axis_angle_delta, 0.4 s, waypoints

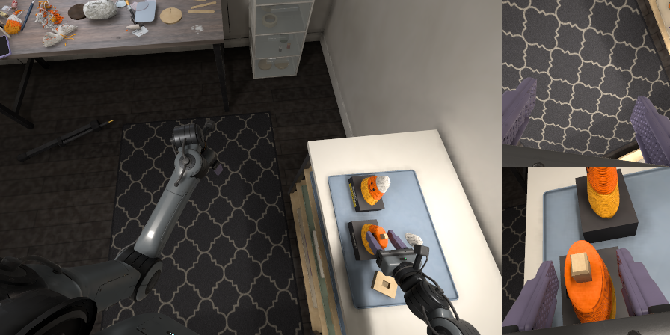R 449 -310 123, 68 39 -63, 50 -87 0, 59. L 433 303 119, 8 -4 -100, -16 -99 3, 94. Base. Camera 211 24 901, 33 16 -93, 43 -90 0

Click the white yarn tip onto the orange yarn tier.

right position: -2.4 -5.5 2.7; rotation: -0.12 0.24 0.96 6.0
left position: 0.0 -0.1 0.0
base: 0.0 0.0 0.0
